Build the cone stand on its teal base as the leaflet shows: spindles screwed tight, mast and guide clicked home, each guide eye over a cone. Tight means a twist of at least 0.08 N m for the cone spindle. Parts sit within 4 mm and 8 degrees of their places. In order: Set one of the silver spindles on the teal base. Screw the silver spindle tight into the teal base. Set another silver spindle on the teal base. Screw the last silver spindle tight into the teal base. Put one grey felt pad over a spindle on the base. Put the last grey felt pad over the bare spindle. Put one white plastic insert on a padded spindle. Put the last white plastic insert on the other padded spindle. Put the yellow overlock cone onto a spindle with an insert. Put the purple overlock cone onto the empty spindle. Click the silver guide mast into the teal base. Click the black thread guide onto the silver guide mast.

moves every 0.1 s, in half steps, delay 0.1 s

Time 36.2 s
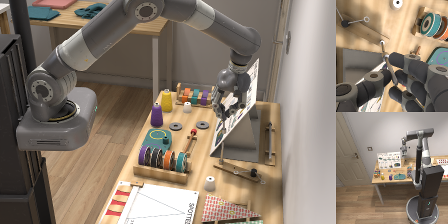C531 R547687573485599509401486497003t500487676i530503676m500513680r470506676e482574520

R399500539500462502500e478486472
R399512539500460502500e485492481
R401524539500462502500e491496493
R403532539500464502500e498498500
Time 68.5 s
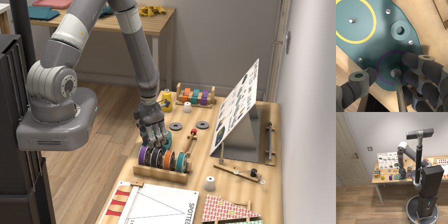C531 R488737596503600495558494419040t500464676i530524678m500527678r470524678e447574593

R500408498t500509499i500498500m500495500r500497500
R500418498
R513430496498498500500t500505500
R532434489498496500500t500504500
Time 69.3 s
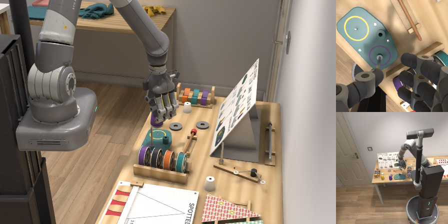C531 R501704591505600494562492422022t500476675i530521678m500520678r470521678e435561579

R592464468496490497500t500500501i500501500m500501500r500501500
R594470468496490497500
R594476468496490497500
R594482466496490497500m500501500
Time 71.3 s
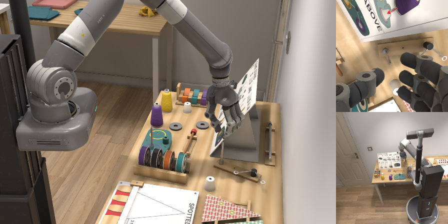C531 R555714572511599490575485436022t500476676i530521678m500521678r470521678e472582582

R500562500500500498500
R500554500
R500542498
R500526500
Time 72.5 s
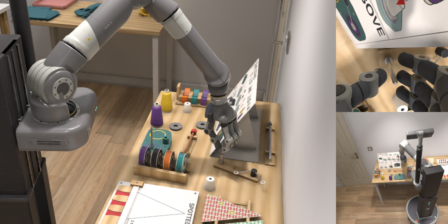C531 R555727572512599490575484436011t500482676i530516678m500516678r470517678e477589584

Rt500505500i500495500m500495500
Rt500505500i500495500m500495500r500496500
Rt500499500i500495500m500499500r500496500
Rt500499500i500495500
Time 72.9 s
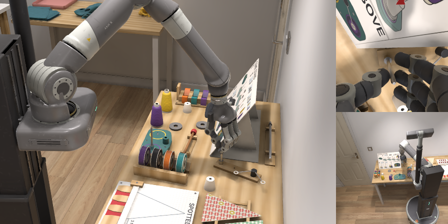C531 R555727572512599490575484436005t500485676i530511678m500513679r470513678e477589584

Rm500500499r500496500
Rr500496501
Rr500496501
Rt500503499i500499500m500497500r500500499
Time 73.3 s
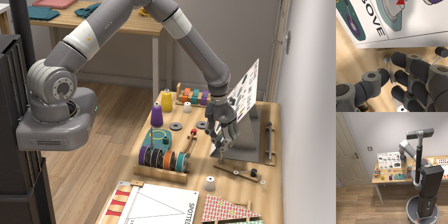C531 R555727572512599490575484436007t500484676i530507678m500514678r470509678e477589584

Rt500507497i500497498m500495498r500499498
Rt500511496i500495498m500493498r500498498
Rt500510496
hold
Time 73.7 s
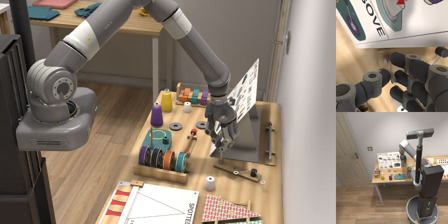C531 R555727572512599490575484436003t500487675i530504677m500513678r470507677e477589584

Ri500498500m500491497
Rr500499500
R500500500
hold
R500496500
R500488500
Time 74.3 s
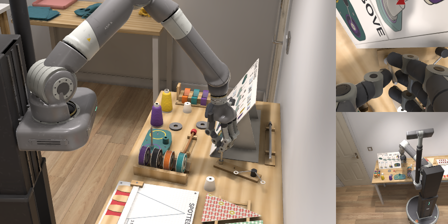C531 R555728572512599490575484436003t500487675i530501676m500514679r470506676e477589584

R500480500
R500476498
R498476500
R498476500
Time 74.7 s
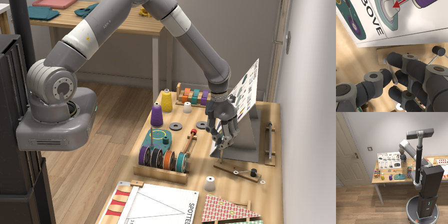C531 R555723572512599490575484436003t500488675i530501676m500514679r470506676e475586583

R500480500m500490496r500499499
hold
hold
R500500500
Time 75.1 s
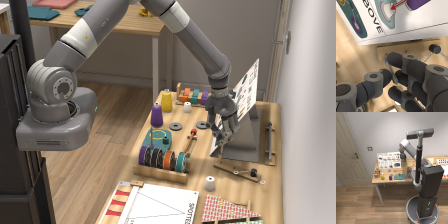C531 R555720572512599490575484436003t500488675i530501676m500514679r470505676e474585583

hold
R498488500
R498468500500498500500
R496444501500492500500
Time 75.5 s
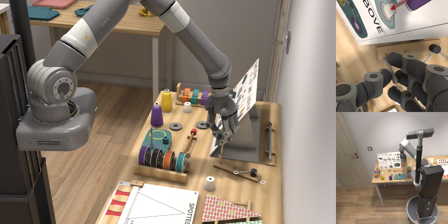C531 R555717572512599490575484436003t500488675i530501676m500514679r470505675e473583582

R491426507500482500500
R484416512500466502500
R477414519500448502500
R470424522500436500500
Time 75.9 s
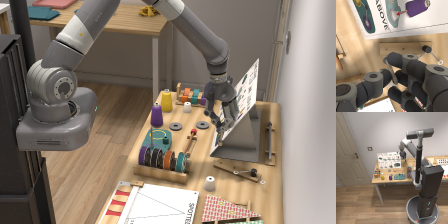C531 R552702574514599493587484452003t500488675i530501676m500514679r470505675e463571575

R466442523500430500500
R466460525500428502500
R468470525500428502500
R468478525500430502500t500507498m500489496
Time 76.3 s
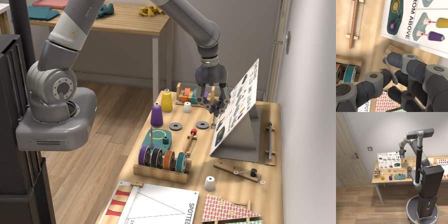C531 R545690580516599501599484504003t500488675i530501676m500514679r470505675e456561563

R468484525500430500500
R468490523500428500500e488486474
R468494523500428502500
R468498525500428502500
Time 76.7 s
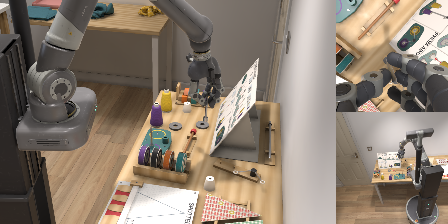C531 R537687586512599509578485561003t500488676i530501676m500514679r470505675e453558557

R468498525500428500500
R468500525502428500500
R468504525502428502500
R470508526500428502500
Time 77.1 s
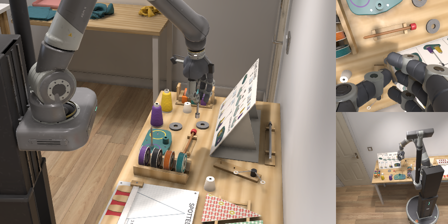C531 R529687592506599515534484593003t500488676i530501676m500514679r470505675e454557553

R468510525500428500500
R468510525500428500500i500499499m500488495
R468512525500428500500
R470514526500428500500
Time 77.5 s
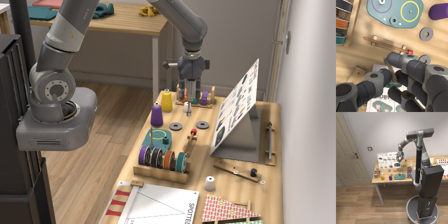C531 R523689597498599515486485598003t500488676i530501676m500514679r470505675e457558551

R467514527500428502500e515510508
R467516527500428502500e517512511
R467518527502428500500e517512509
R470518526502428500500
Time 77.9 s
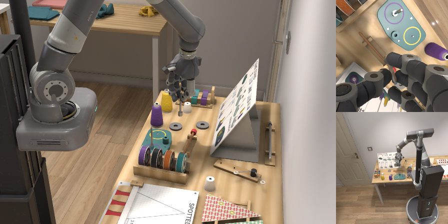C531 R514693604489599511431485571003t500488676i530500675m500514679r470505675e460560553

R467520527500428500500
R467522527500428500500
R467524529500428500500
R467526527500430500500
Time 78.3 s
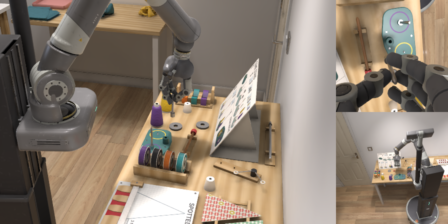C531 R508697609485599505406484529003t500487676i530500675m500514679r470505675e465564556

R465528527500430500500
R465530527500428500500
R465532527500428500500
R468534525500430500500
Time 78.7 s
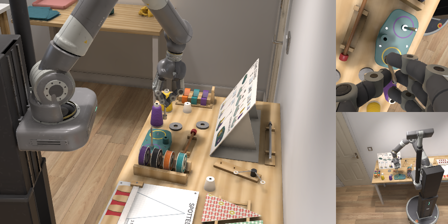C531 R500704615485599496404484475003t500487676i530500675m500514679r470505675e469568561

R470538526500436500500e532528513
R475542518500450500500e544534501
R486546510502470500500e543536499
R493546505502486500500e534532503
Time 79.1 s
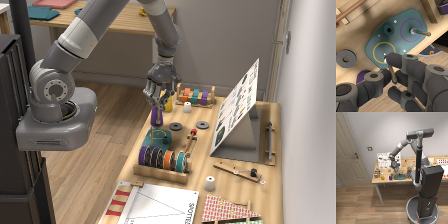C531 R494714620488599490425484436003t500487676i530500675m500514679r470505675e477575563

R496544501e525526510
R500532500500500498500e515518510
hold
hold
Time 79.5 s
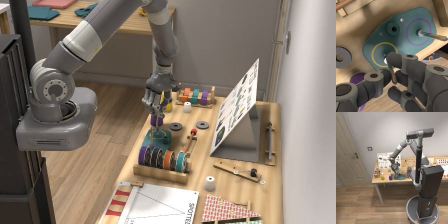C531 R494721620489599490427484434003t500487676i530500675m500514679r470505675e481579564

hold
hold
R500500500
R502502502
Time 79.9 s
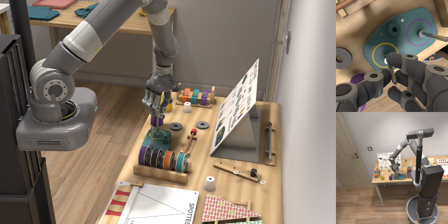C531 R494721620489599490426485434003t500487676i530500675m500514679r470505675e481579564

R502506502
R502508502
R500510502
R500510500
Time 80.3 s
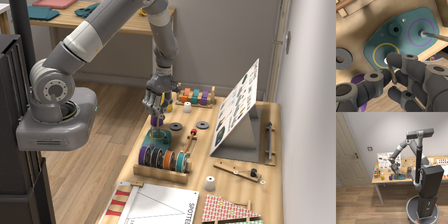C531 R494723620489599490426485434003t500487676i530500675m500514679r470505675e482581565

R500510500
R500510500
R500510500
R500508500
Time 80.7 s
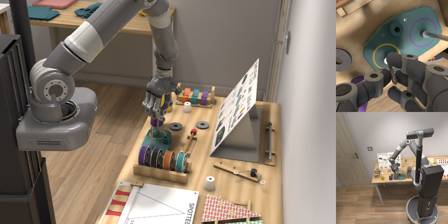C531 R494725620489599490426485434003t500487676i530500675m500514679r470505675e482582566

hold
R500504498
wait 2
R501504496500544500500t500508497i500499500m500486494r500499500
R503504494500590500500t500509497r500498500
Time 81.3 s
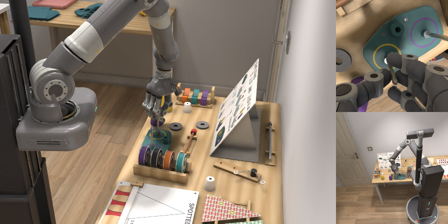C531 R494726621488599490423485437003t500488675i530500675m500514678r470505675e482582566

R503504492500608500500
R501504492500610502500i500499500
R499504492500608502500e480478499
R498504489500608500500m500485494
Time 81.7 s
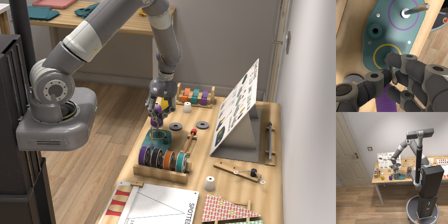C531 R495726620485599502402485512002t500488676i530499675m500514678r470503675e479578565

R495502491500610500500
R493502491500610500500
R491502493500608500500
R491502494500608502500
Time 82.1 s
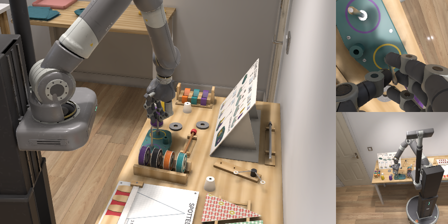C531 R495726619492599513442485580002t500488676i530499675m500514678r470503675e472572567

R491502494500610502500
R488502496500608500500
R488502498500604500500e432490556
R490502498500600500500e428494559
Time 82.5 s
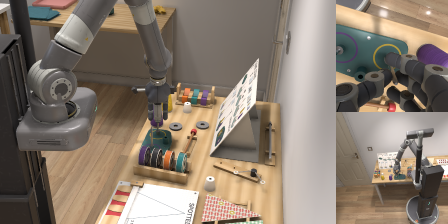C531 R494726619503599516519484597002t500489676i530499675m500514678r470503675e460569576

R490502500498596500500e430500560
R489500502498590500500e430506560
R491502503500588500500e425512561
R491502503500590500500
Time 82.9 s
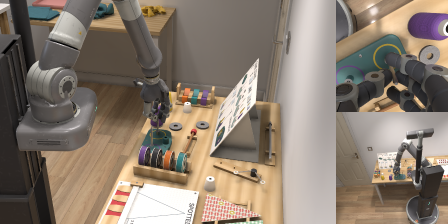C531 R493726619512599510578484561003t500489676i530499675m500514679r470503675e445570588

R493500505500590500500
R495500505500596500500
R495500505500602500500
R497500506498604500500i500499500m500482493r500499500
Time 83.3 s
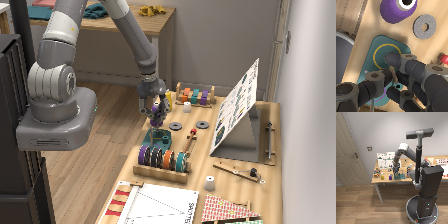C531 R493725620515599498598485485003t500489676i530499675m500515679r470503675e428577602

R499500506498606500500
R501500506500608500500
R501500504500610500500e458568550
R503498505500608500500
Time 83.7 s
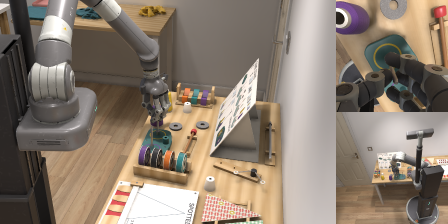C531 R493725620508599487555485418002t500489676i530498675m500514679r470502675e416591614

R506498503500606500500
R506500501500606500500
R506500499500608500500
R504498499500608500500e504548523
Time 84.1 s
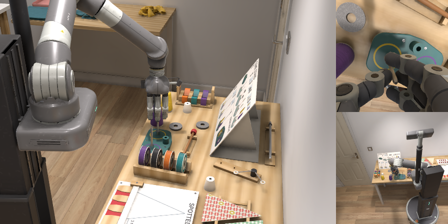C531 R494725621496599485477485404002t500488676i530498675m500514679r470502675e415603621

R505498497500606500500
R505500495500606500500
R505500495500604500500i500499500m500485494
R503498494500570500500t500504499m500494498
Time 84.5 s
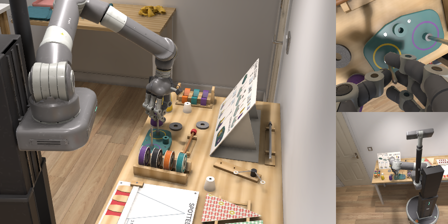C531 R495725621487599493414485451002t500488676i530498675m500514679r470502675e416612624

R501498496500526500500t500499500i500501500m500501500
Rt500498500i500503500m500502500r500502500
Rt500497499i500504500m500503499r500504500
Rt500496499i500505500m500504499r500505500
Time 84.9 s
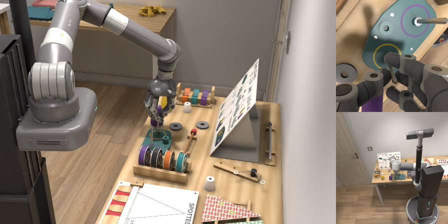C531 R495725620486599494409485462007t500486677i530499675m500516679r470502675e416612625

Rt500492499i500515501m500506499r500511501
Rt500495500i500515502m500503500r500511502
Ri500513502m500499500r500510502
Ri500507502
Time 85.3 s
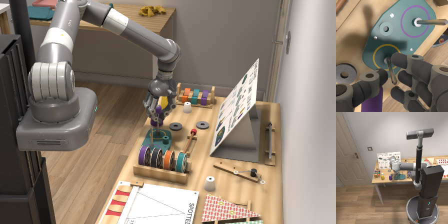C531 R495725620486599494409485462017t500480676i530512676m500520678r470513677e416612625

Rr500503501
hold
R500500500500498500500
R498500500500462500500i500501500
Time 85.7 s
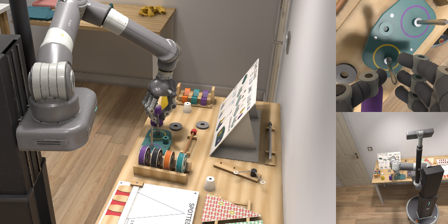C531 R495725620486599493411485457015t500480676i530517678m500518678r470517678e416612625

R498500502500414500500
R495500505500392500500e490468488
R495500505500388500500
R493500503500386500500
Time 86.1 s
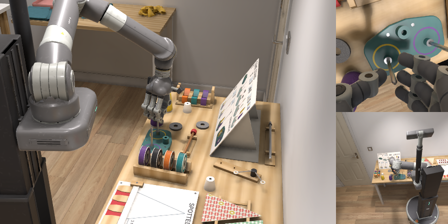C531 R494725621494599486460485410015t500480676i530518678m500518678r470517678e415605622

R494498499500386500500
R494498497500388498500
R494500497500388498500
R494500497500388500500
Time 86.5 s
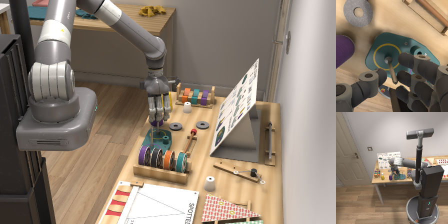C531 R493726620508599487554485417015t500480676i530518678m500518678r470517678e415593615

R497498495500388500500e527440458
R497498493500388500500
R497500493500388500500
R499500496500392500500
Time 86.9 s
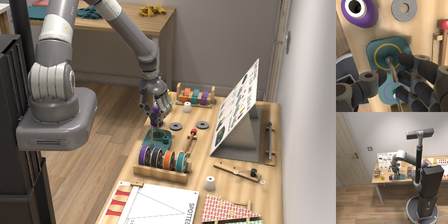C531 R492726620515599498598485487015t500480676i530518678m500518678r470517678e425579604

R501498496500400500500
R501498496500404500500
R501500496500408500500
R503500494500410502500
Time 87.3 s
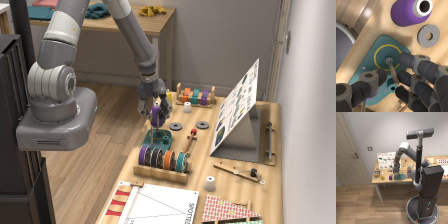C531 R493726619514599507586484549015t500480676i530518678m500518678r470517678e442571591

R505498497500408502500
R505498497500406502500
R505500497497402504500
R504500499497394504500
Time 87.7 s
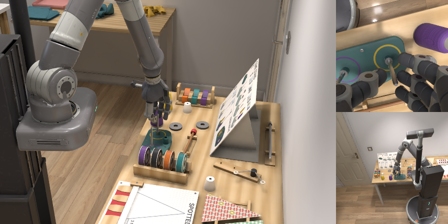C531 R493725619505599513531486594015t500480676i530518678m500518678r470517678e457569578

R504500501498390502500e553512462
R504500501496388499500
R502500502496388499500
R504500503496388499500
